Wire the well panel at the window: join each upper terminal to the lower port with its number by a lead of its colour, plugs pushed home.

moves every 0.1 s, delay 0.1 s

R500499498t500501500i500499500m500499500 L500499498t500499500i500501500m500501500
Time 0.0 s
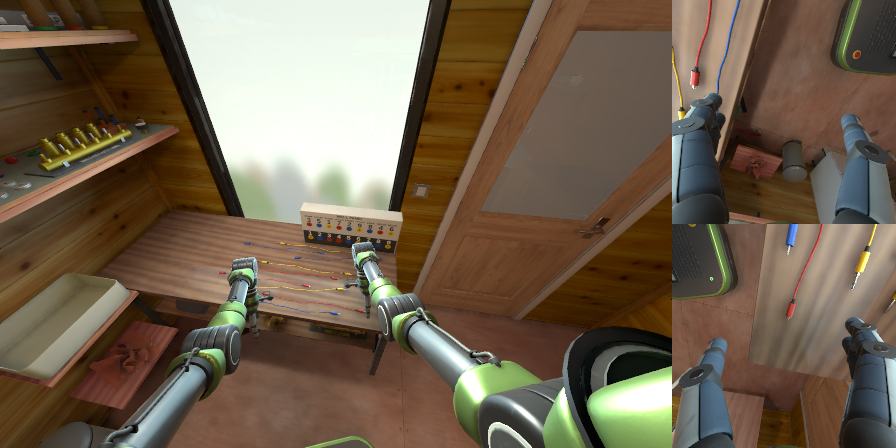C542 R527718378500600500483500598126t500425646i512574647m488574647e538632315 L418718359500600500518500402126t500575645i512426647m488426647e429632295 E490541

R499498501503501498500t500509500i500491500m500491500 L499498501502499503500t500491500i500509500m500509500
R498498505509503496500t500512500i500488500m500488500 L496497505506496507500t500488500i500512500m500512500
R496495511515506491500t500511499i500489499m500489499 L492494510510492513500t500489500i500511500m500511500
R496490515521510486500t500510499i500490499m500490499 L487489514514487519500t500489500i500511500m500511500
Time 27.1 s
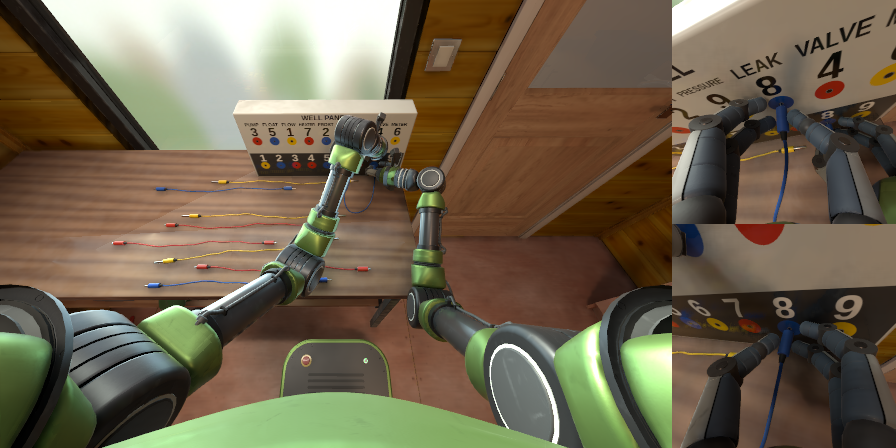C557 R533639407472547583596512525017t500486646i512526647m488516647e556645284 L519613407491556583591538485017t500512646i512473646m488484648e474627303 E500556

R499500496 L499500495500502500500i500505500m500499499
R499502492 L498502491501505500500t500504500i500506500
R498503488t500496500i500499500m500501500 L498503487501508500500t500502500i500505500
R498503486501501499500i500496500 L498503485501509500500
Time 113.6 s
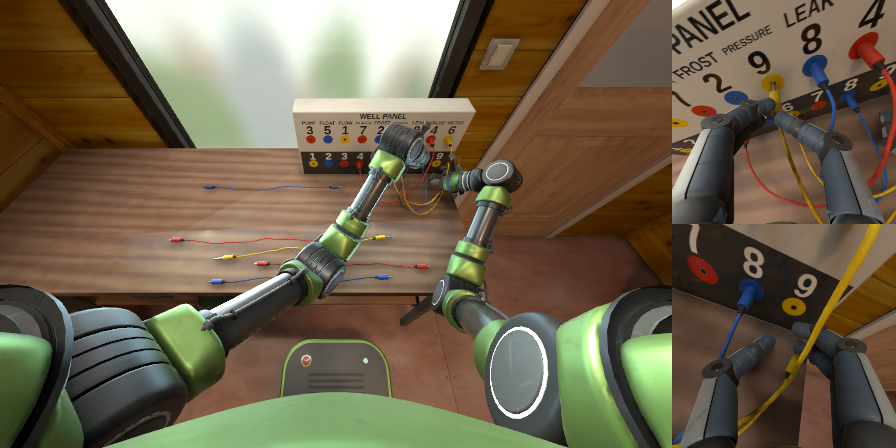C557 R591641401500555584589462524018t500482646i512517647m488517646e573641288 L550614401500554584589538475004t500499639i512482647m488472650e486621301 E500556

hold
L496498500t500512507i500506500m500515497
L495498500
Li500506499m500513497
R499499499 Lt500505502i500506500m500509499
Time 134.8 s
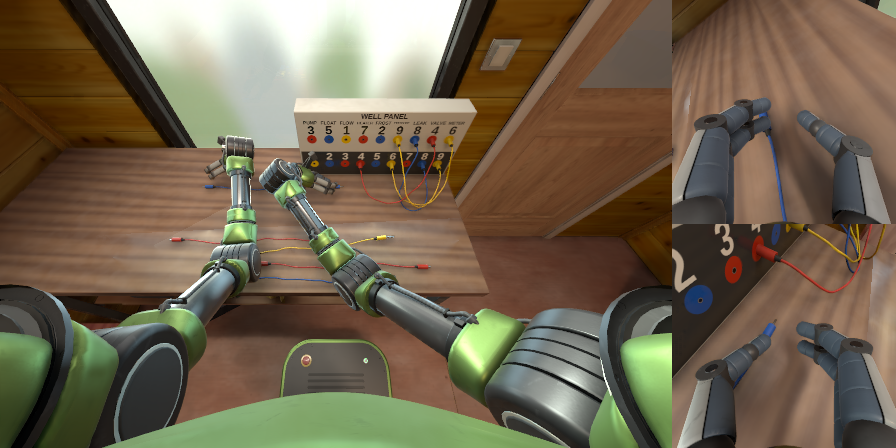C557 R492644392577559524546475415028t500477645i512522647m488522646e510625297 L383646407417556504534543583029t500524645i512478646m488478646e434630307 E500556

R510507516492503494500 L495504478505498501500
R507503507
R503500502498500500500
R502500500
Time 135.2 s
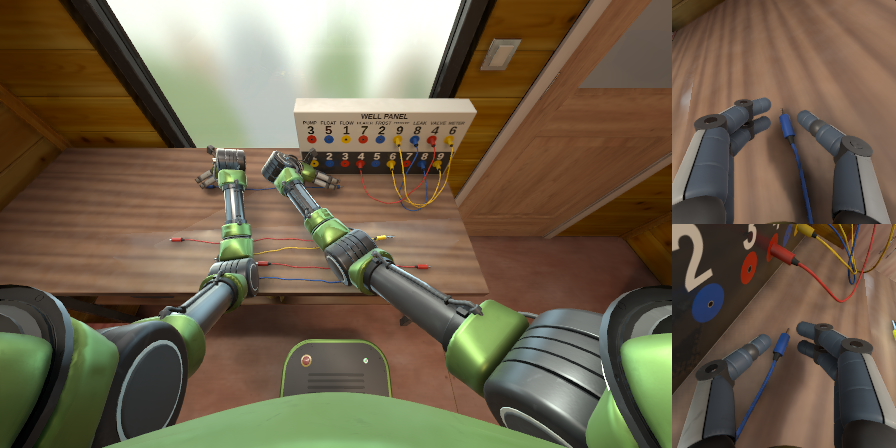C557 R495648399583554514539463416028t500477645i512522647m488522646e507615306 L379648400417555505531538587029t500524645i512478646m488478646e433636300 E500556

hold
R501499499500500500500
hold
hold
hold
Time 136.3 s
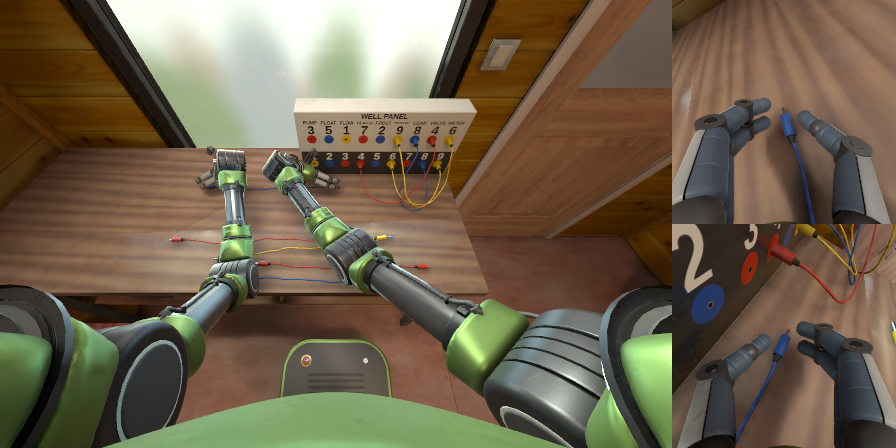C557 R495648399583554514539462416028t500477645i512522647m488522646e507615306 L379648400416555505530538587029t500524645i512478646m488478646e433636300 E500556

hold
hold
R502504499500501500500t500502500i500498500m500498500 L503505500500497501500t500499500
R503509499500502500500t500512496i500491497m500491497 L506510500500495501500t500491497i500506498m500506498
R503513499t500503499i500497499m500498499 L506514500t500497500i500503500m500503500
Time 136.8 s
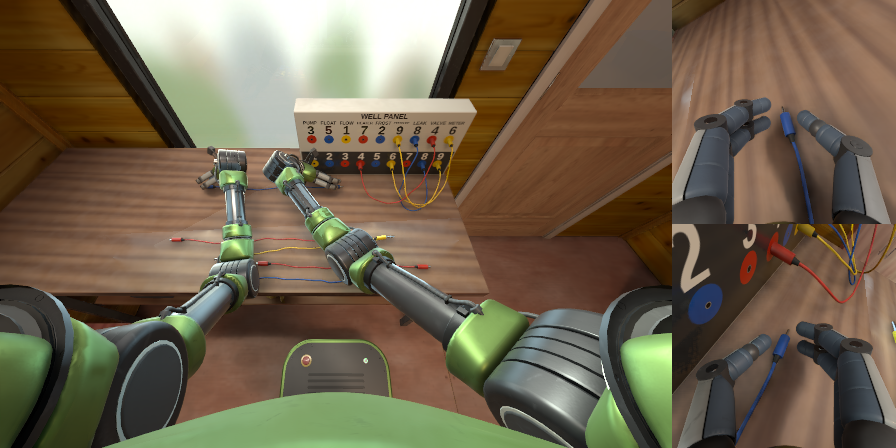C557 R495648399583554514539462416027t500477645i512522647m488522646e507615306 L379648400416555505530538587028t500523645i512478646m488478646e434636300 E500556

R503514499t500511496i500490497m500491497 L504514499500497500500t500494498i500505499m500505499
R502510499t500497502i500501502m500501502 Lt500485494i500512496m500512496
R501505498t500503500i500498500m500498500 L501505498t500499500i500501500m500501500
Rt500494503i500504502m500503502 Lt500495499i500505499m500505499
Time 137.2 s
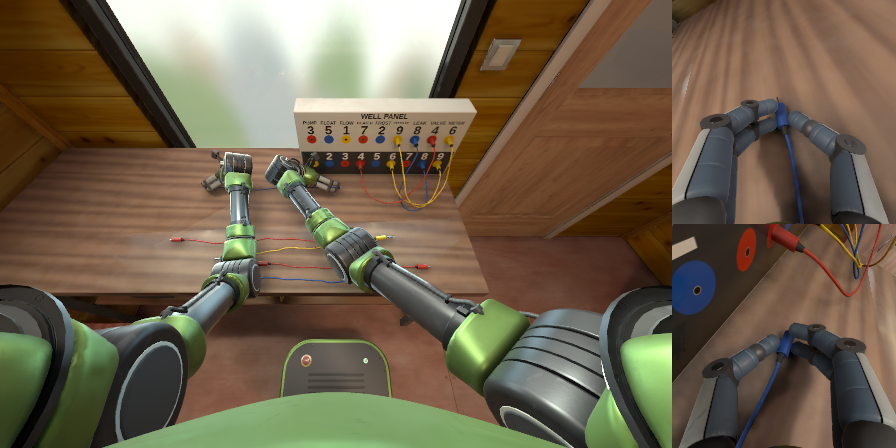C557 R496653399583554513538462416011t500487643i512515646m488516645e507614307 L380653400416554501526539589007t500511641i512487644m488486644e434636300 E500556

Rt500492503m500502501 Lt500510505i500494503m500495503
Rt500491503 Lt500511504m500495502
Rt500491503 Lt500512505m500494502
Rt500490503 Lt500503502i500492500m500511499
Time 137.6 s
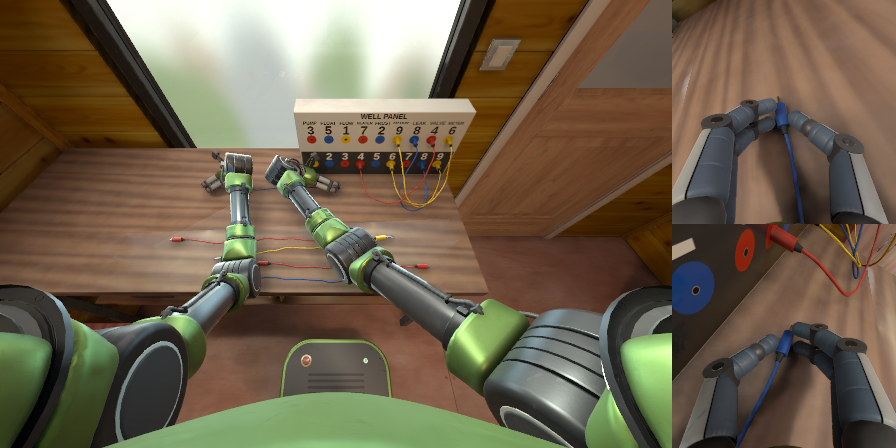C557 R496652399583554513538462415015t500485644i512517647m488517646e507614307 L380653400416554501526538589014t500514644i512483646m488482647e434636301 E500556

R501503500t500490503 Lt500488498i500493500m500516496
Rt500489503 Lt500480495
Rt500488504 Lt500479494m500515494
Rt500487504 Lt500478491m500521491
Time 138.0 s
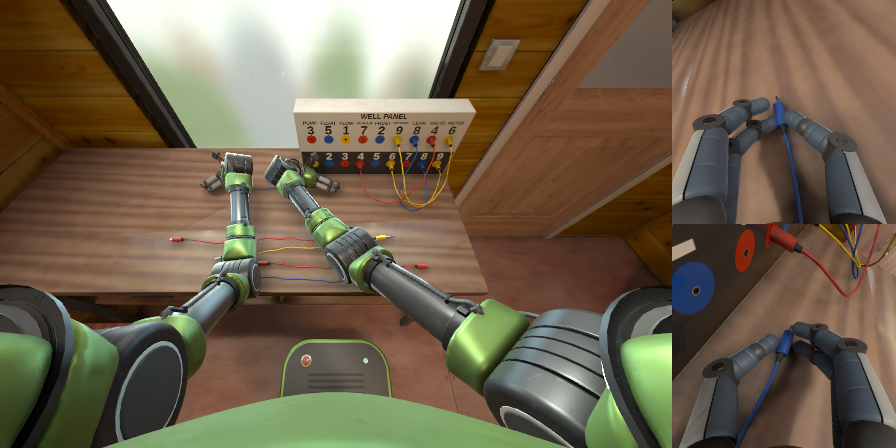C557 R496652399583554513538462415015t500485644i512518647m488518646e507614307 L380653400416554501526538589009t500507644i512476647m488485647e434636301 E500556

Rt500486504 Lt500476487
Rt500486504 Lt500475485
Rt500485504 Lt500478486m500527488
Rt500484504 Lt500484490m500531487
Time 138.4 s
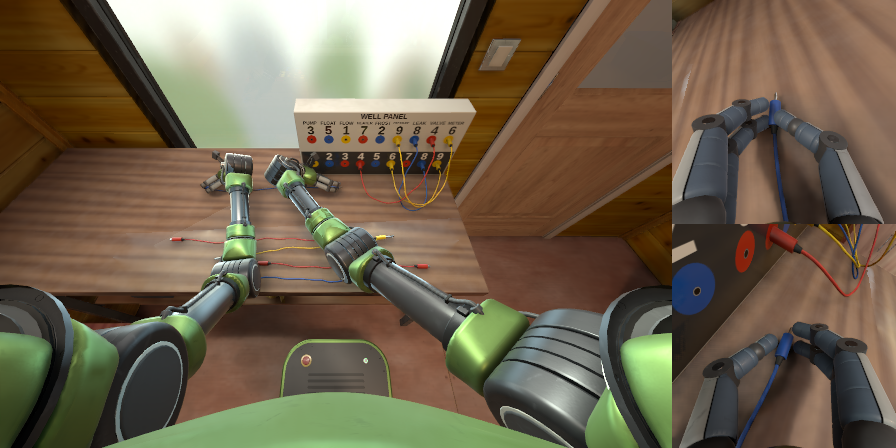C557 R496652399583554513537462415016t500484645i512518647m488518646e507614307 L380653400416554501526538589003t500497641i512476647m488478650e434636301 E500556

Lm500533486
Rt500484503
Rt500483503
hold
Rt500483503
Rt500483503
Rt500483503
Rt500483503
Rt500483503 L501499501
Rt500483503
L501500501
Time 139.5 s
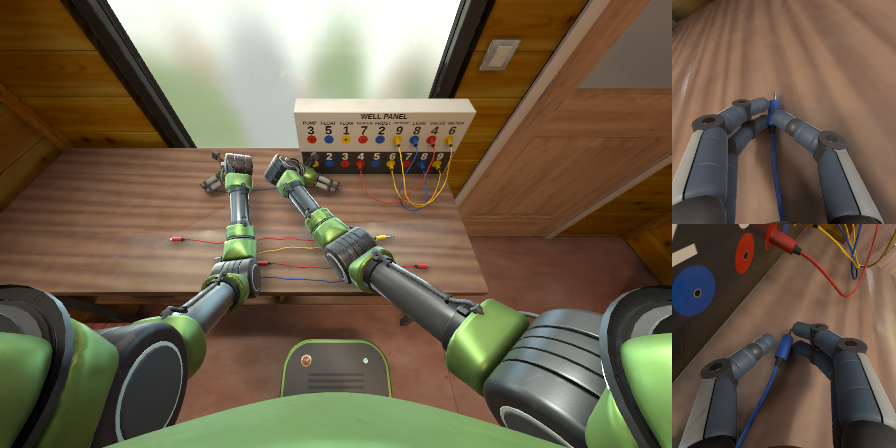C557 R496652399583554513537462415019t500481645i512518647m488518646e507614307 L380653400416554501526538589003t500496641i512476647m488477650e434636301 E500556

Rt500483503
L500500500
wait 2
Rt500503500i500507500m500485497
Rt500520496
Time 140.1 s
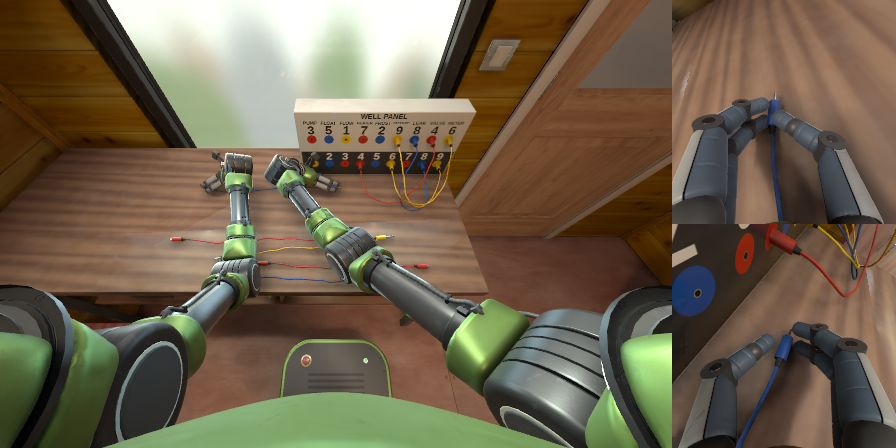C557 R496652399583554513537462415019t500481645i512518647m488518646e507614307 L380653400416554501526538589003t500496641i512476647m488477650e434636301 E500556

Rm500488497
Rt500515496m500489496
Rt500512496m500481492
Rt500512496
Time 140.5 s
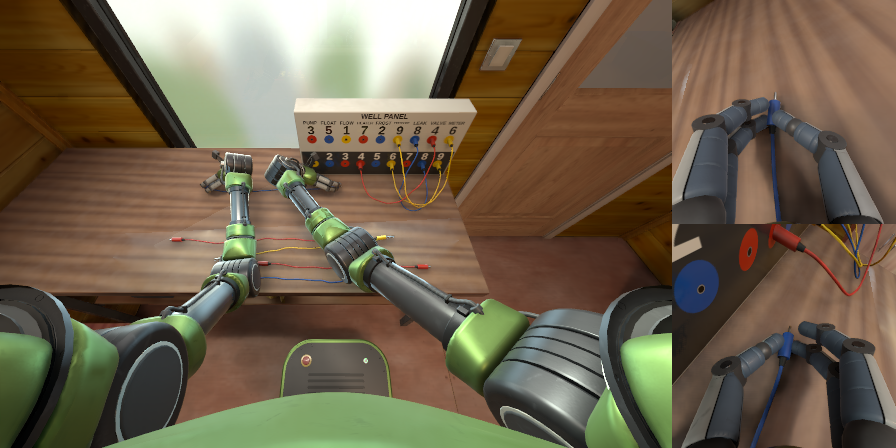C557 R496653399583554513538462416010t500492645i512524647m488514647e507614307 L380653400416554501526539589003t500496641i512476647m488477650e434636300 E500556

hold
hold
Rm500479491
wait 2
R502497498 L501494499
R502492497500499500500 L502489498500501500500
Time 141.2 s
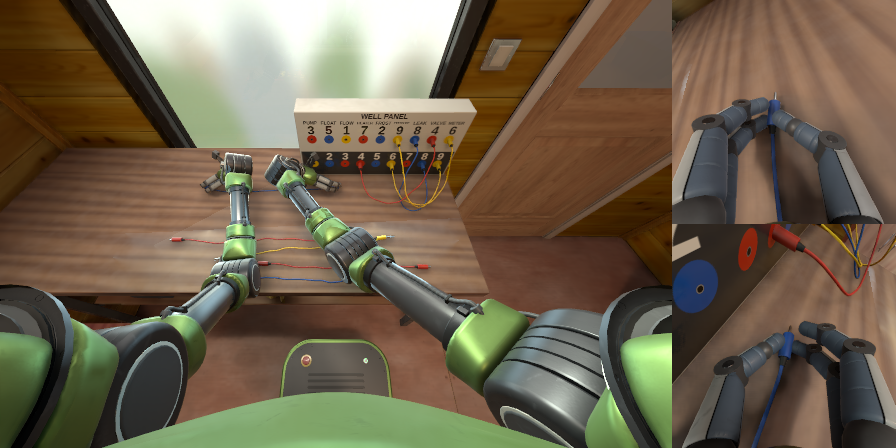C557 R496652399583554513538462416009t500492645i512524647m488514647e507614307 L380653400416554501526539589003t500496641i512476647m488477650e434636300 E500556

R501484495500497500500 L502482496501504500500
R500478493500494500500 L503478494501507500500
R498478490500491500500 L503477491500509500500
R498480489500489500500 L504479490500511500500
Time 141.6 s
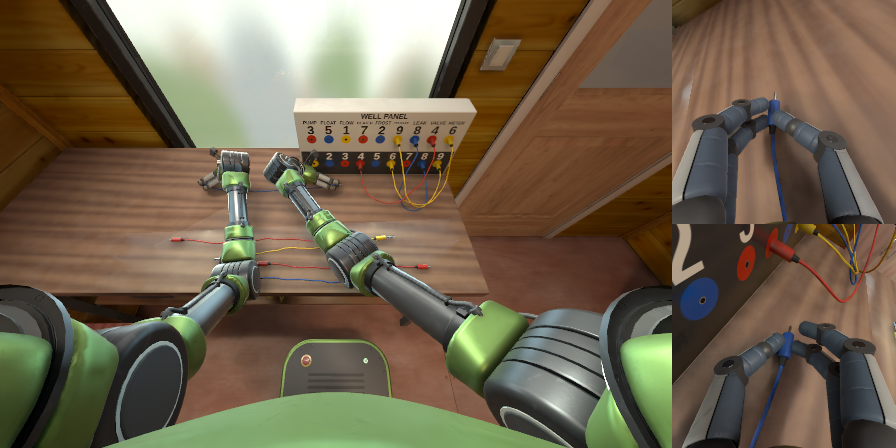C557 R496648398583554516541462417009t500492646i512524647m488514647e508617305 L381648399416555505530538587003t500496641i512476647m488477650e434637299 E500556

R498485490500490500500 L504484491500510500500
R499489492500492500500 L504490492500509501500
R499494494500495500500 L503494495
hold
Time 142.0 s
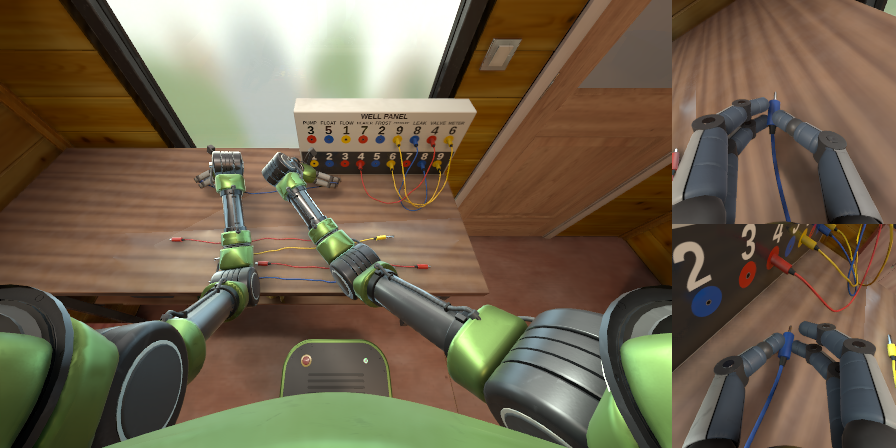C557 R495643396580554525550462422009t500492646i512525647m488514647e510623300 L382644397417554514539538584003t500496641i512476647m488477650e434639295 E500556

hold
R501499499
hold
L501498499
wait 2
L501498498
hold
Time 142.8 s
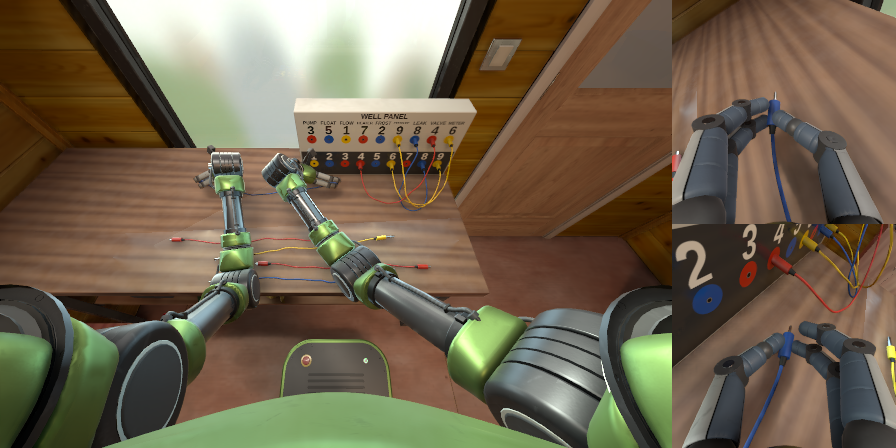C557 R494643395580554526551462423009t500492646i512524647m488514647e510624299 L382643396417554515540538583003t500496641i512476647m488477650e434640294 E500556

hold
hold
hold
R502505502500503500500
R503512505500506500500
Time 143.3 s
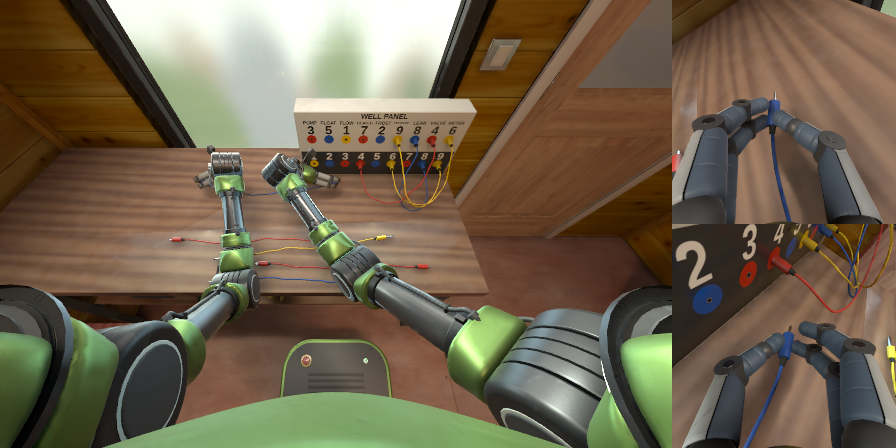C557 R494643395580554526551462423009t500492646i512525647m488514647e510624299 L382643396417554515540538583003t500496641i512476647m488477650e434640294 E500556

R504518508500510500500
R504521509500511500500
R504519508500511500500
R504515506501508501500
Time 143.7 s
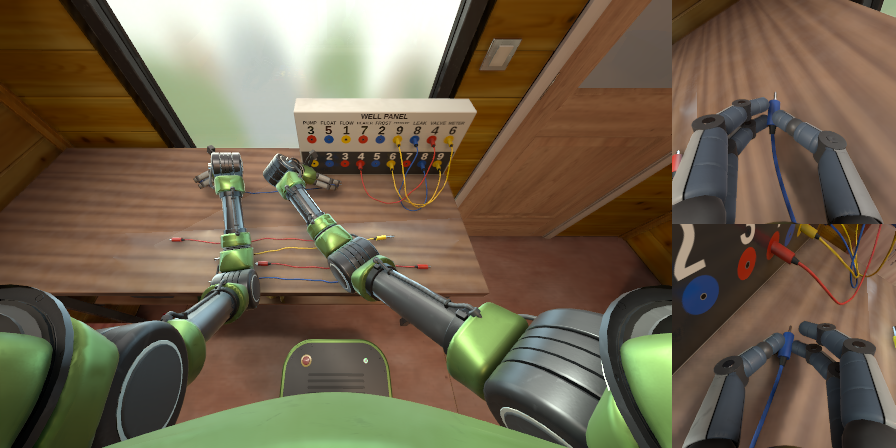C557 R495649398582554517542461418009t500492646i512525647m488514647e509619303 L382643396417554515540538583003t500496641i512476647m488477650e434640294 E500556

R503508504501505501500
R502504501
hold
hold
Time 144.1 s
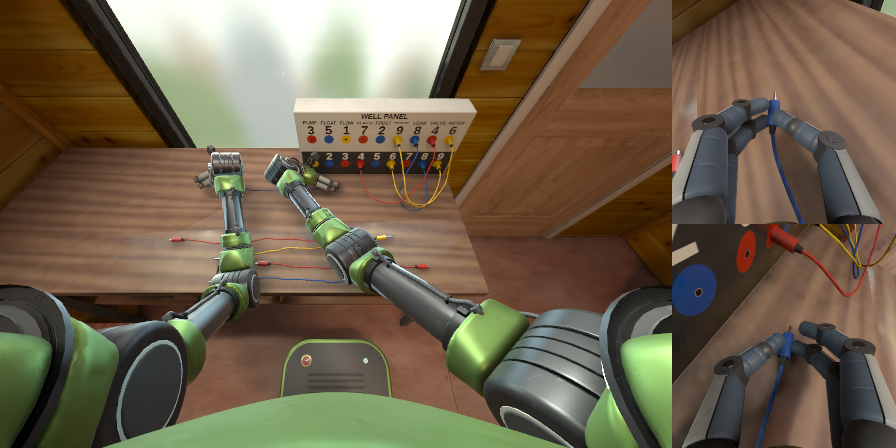C557 R496652399583554513538462415009t500492646i512525647m488514647e507614306 L382643396417554515540538583002t500496641i512476647m488477650e434640294 E500556

hold
R501499499500500500500t500509497m500484494
Rt500503499m500494498
R502498499t500499500i500501500m500501500
Rt500498500i500503500m500502500
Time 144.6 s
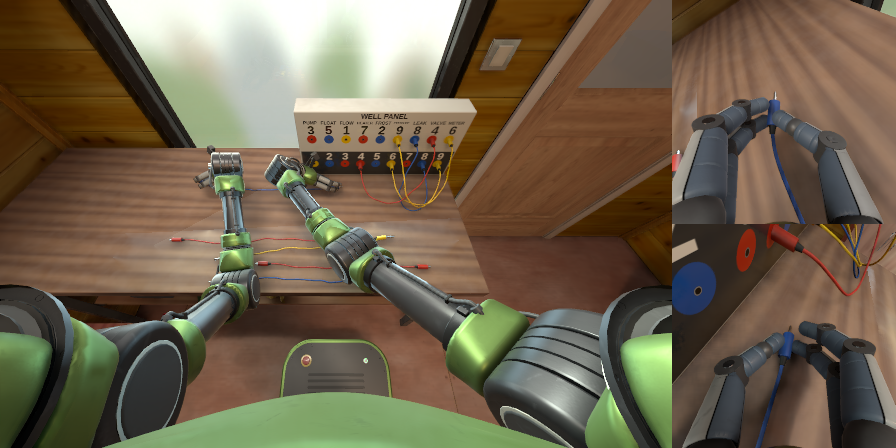C557 R496652399583554513538462415011t500492646i512525647m488515648e507614307 L382643396417554515540538583002t500496641i512476647m488477650e434640294 E500556

Rt500497499i500504500m500503499
Rt500496499i500505500m500504499
Rt500486500i500506500m500507500
Rt500488500i500503500m500505500
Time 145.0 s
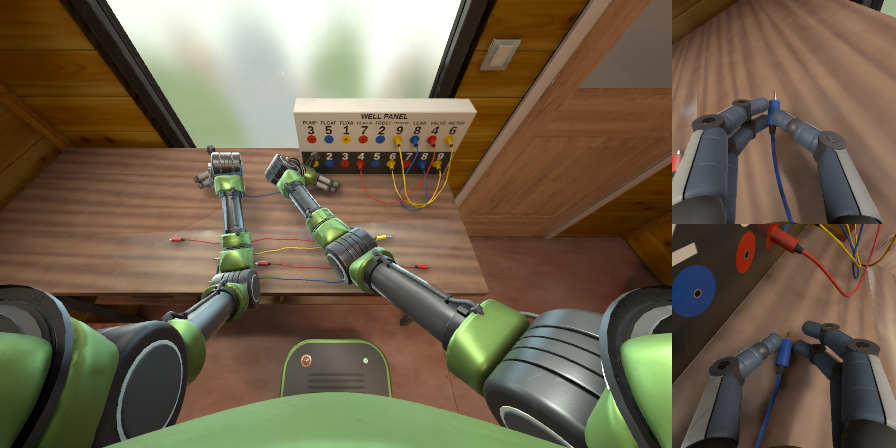C557 R496652399583554513538462415019t500487645i512529647m488518647e507614307 L382643396417554515540538583002t500496641i512476647m488477650e434640294 E500556

Rt500491500i500499500
Rt500493501i500496500
Rt500493501i500494500
R500498499t500493501i500493500
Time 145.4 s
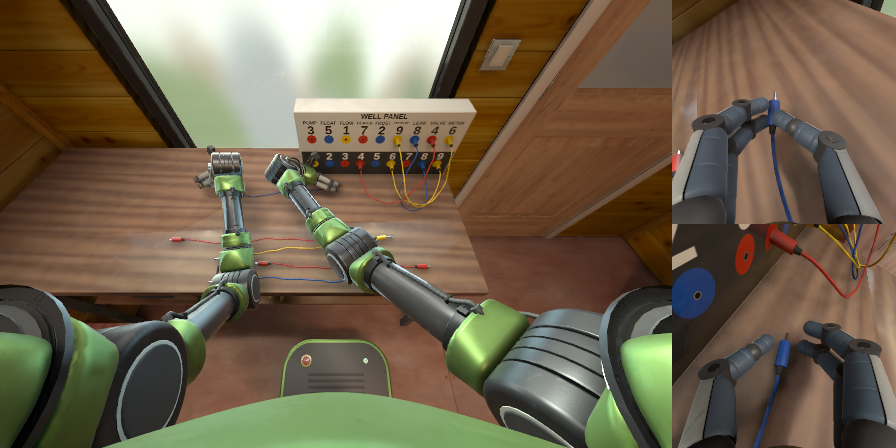C557 R496652399583554513537462415028t500480645i512529647m488522647e507614307 L382643396417554515540538583002t500496641i512476647m488477650e434640294 E500556

R500496499t500493501
R501493499t500493502
R501490499t500495501
R501488499t500499501
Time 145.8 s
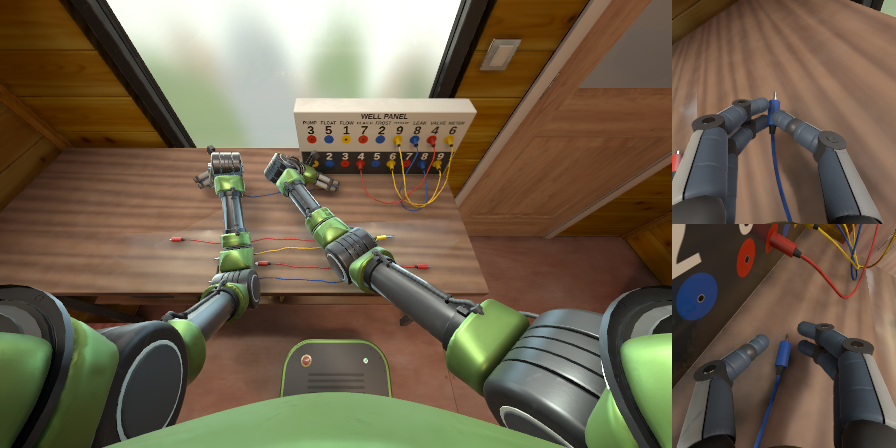C557 R496650399583554513538462415032t500473646i512523647m488522647e507614307 L382643396417554515540538583002t500496641i512476647m488477650e434640294 E500556

R501488499t500503500
hold
Rt500503499
hold
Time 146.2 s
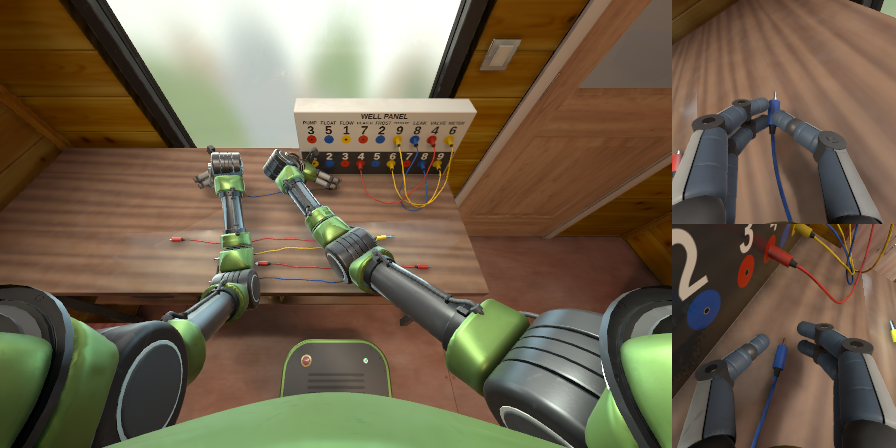C557 R496647399583554513538462415030t500475646i512523647m488522647e507614307 L382643396417554515540538583002t500496641i512476647m488477650e434640294 E500556

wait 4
R497500496t500501500i500499499m500498499
R492502494t500508498i500493498m500493498
R491507494500499500500t500503500i500496500m500496500
R492511495t500506498i500495499m500495499
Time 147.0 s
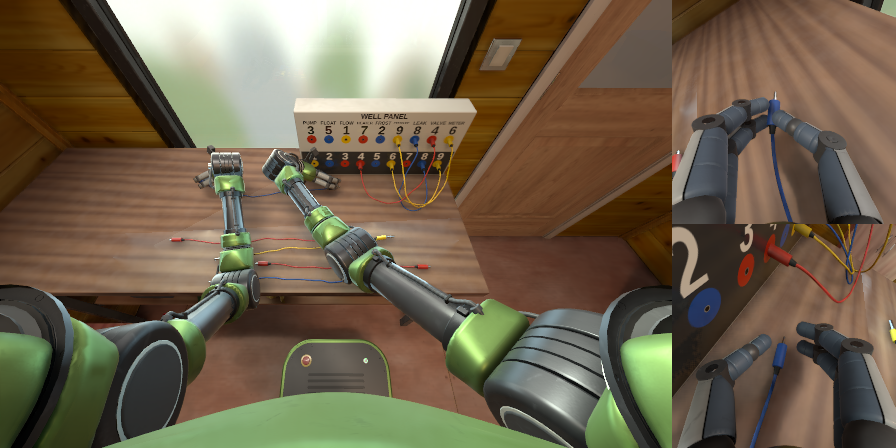C557 R495648398583554513538462415024t500479645i512521646m488520646e507614306 L382643396417554515540538583002t500496641i512476647m488477650e434640294 E500556

R496514497t500514494i500489496m500488496
R498514498t500503499i500498499m500497499
R500510498t500495503i500503502m500504502
Rt500490505i500506503m500507503
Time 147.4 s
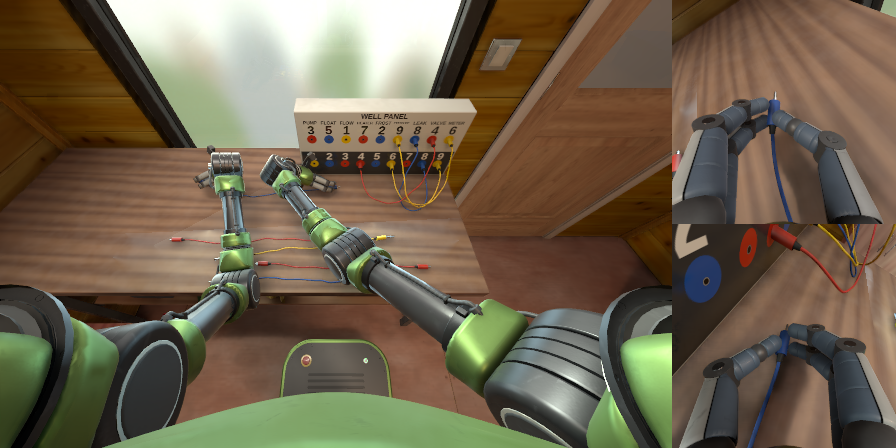C557 R493652398583554513538462416005t500489641i512512644m488511644e506614306 L382643396417554515540538583002t500496641i512476647m488477650e434640294 E500556

Rm500505502
Rt500492503m500502500
Rt500491503
Rt500490503
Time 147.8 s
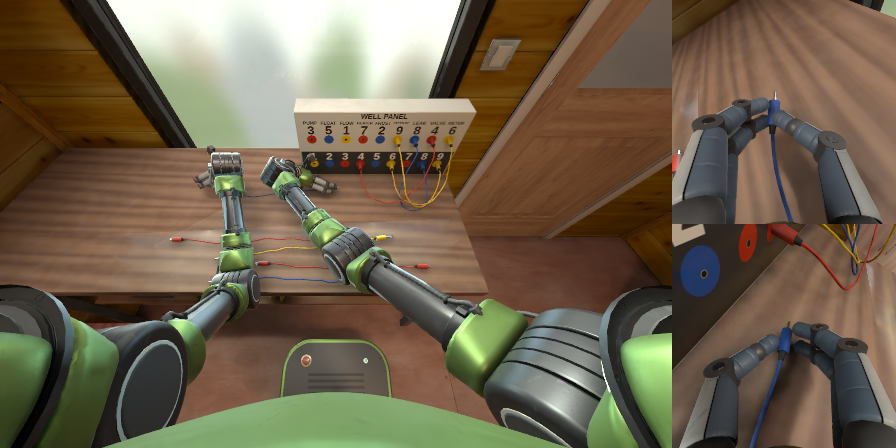C557 R492652398583554513538462416015t500486644i512518647m488518647e505613306 L382643396417554515540538583002t500496641i512476647m488477650e434640295 E500556

Rt500498501i500507500m500484496
Rt500516497
Ri500505500
Rm500484495
Rm500480493
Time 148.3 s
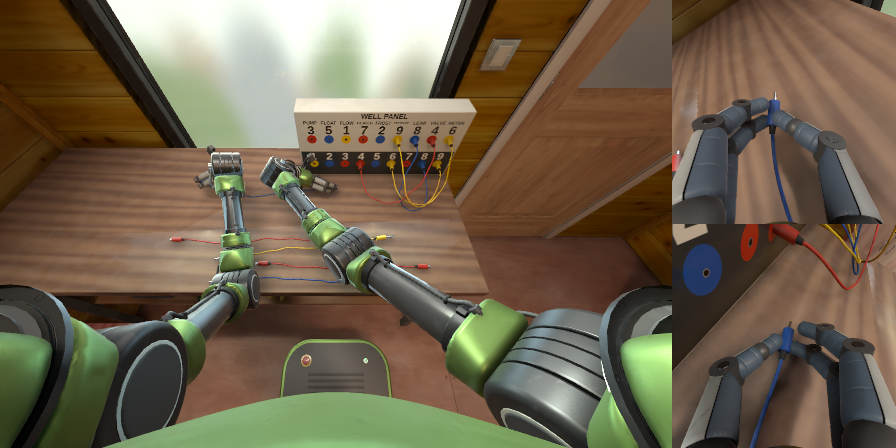C557 R492653398583554514538462416010t500491644i512524647m488513646e505613306 L382643396417554515540538583002t500496641i512476647m488477650e434640294 E500556

Rt500509497m500479492
Rt500509496
hold
hold
hold
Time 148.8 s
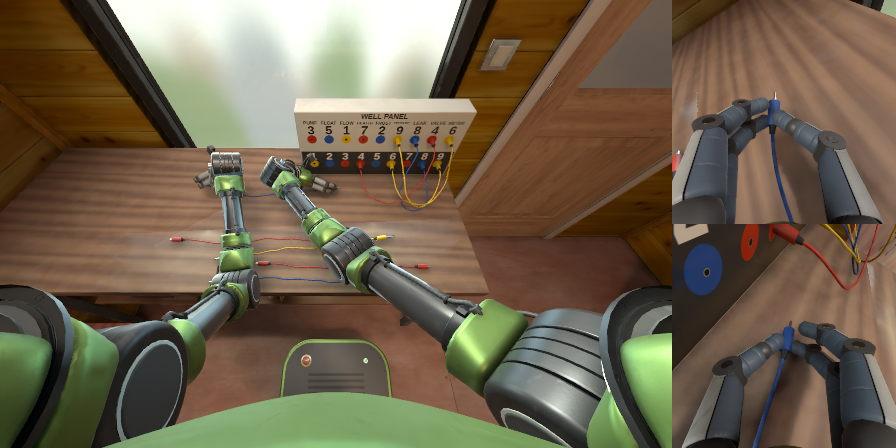C557 R492652398583554513538462416010t500492645i512524647m488513647e505613306 L382643396417554515540538583002t500496641i512476647m488477650e434640294 E500556

R503497498
R502492497500499500500
R501485494500495500500
R499479491500491500500
R497478487500487500500
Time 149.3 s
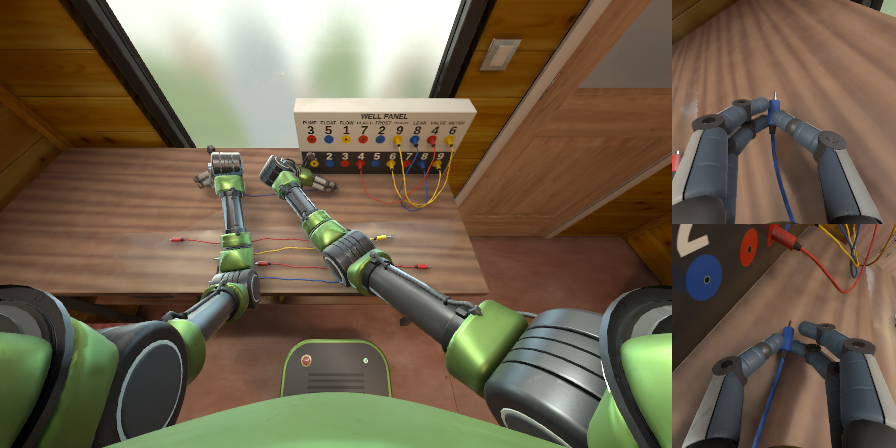C557 R492650397583554515541462417010t500492645i512524647m488513647e506615305 L382643396417554515540538583002t500496641i512476647m488477650e434640294 E500556

R497479485500485500500
R497484486500485500500
R498489488500488499500
R499494492500492499500
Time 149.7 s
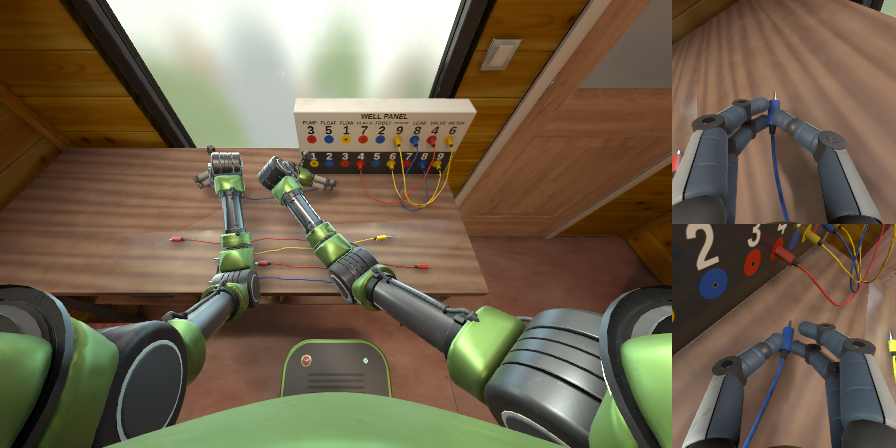C557 R491644393579555528553462424010t500492645i512524647m488513647e509624299 L382643396417554515540538583002t500496641i512476647m488477650e434640294 E500556

hold
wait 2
R501499499
hold
R501498498 L501498492501500500500
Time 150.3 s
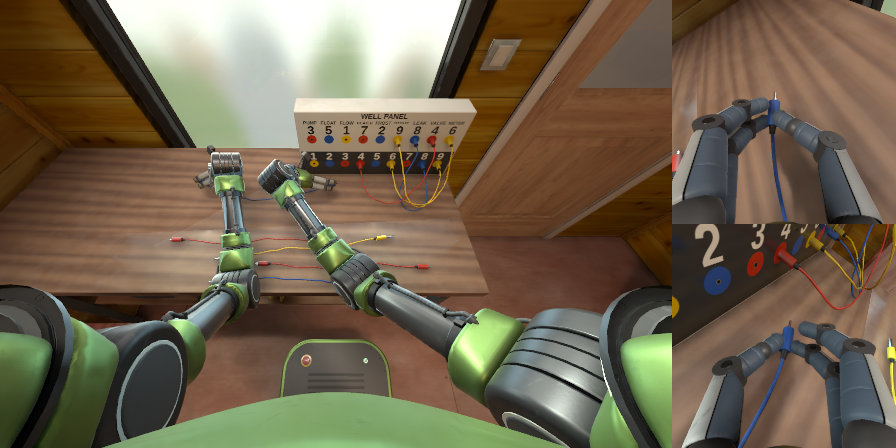C557 R491643392578554532557461427010t500492645i512524647m488513647e510627296 L382643396417554515540538583002t500496641i512476647m488477650e434640294 E500556

R501498495 L501498480502500500500
R503492492500499502500 L510496466504502500500
R507482488499496505500 L525493455505506500500
R512469488498491508500 L545488458504513500500
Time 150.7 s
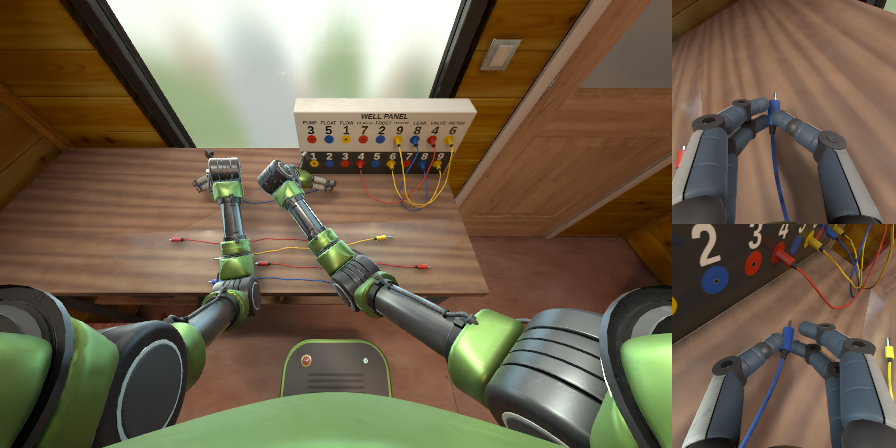C557 R491642391577555533558462428010t500492645i512524647m488513647e511627295 L383643390418554518541536584002t500496641i512475647m488477650e435642290 E500556

R517459489497485510500 L563485473502519500500
R521454492497479510500 L574484493500524499500
R524452495498475509500 L580485508499527499500
R526454498499472507500 L581486517498529499500
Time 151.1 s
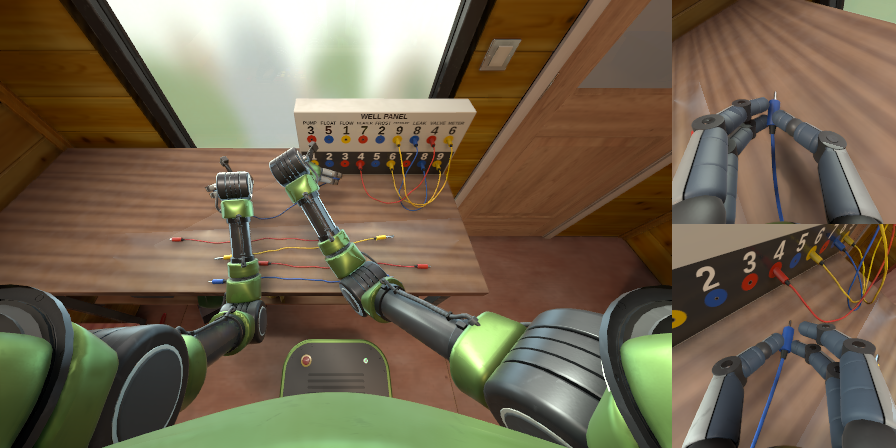C557 R495630388564563543573467440010t500492645i512524647m488513647e516632293 L402638383423554536558534574002t500496641i512475647m488477650e439649277 E500556

R528456499501469505500 L581486522497530500500
R530458499503467503500 L581486522497531500500
R533462499505466500500 L581486519497532500500
R537466500506466498500 L582487514498533500500
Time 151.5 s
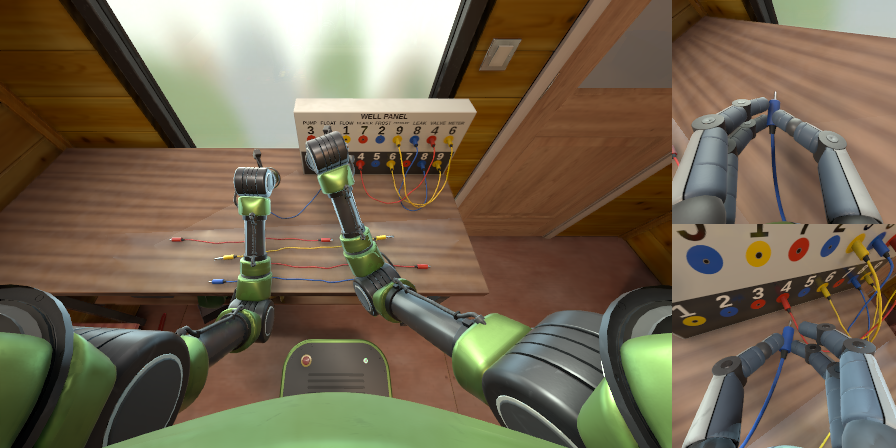C557 R503617388543566562590472468010t500492645i512524647m488513647e524635294 L428634390439555557579536550002t500496641i512475647m488477650e444648279 E500556

R540472501507467496500 L583487509498534501500
R542478503507470495500 L583489503499534501500
R543484505507473494500 L584490498500533501500
R543491508506477494500 L583494497500532501500
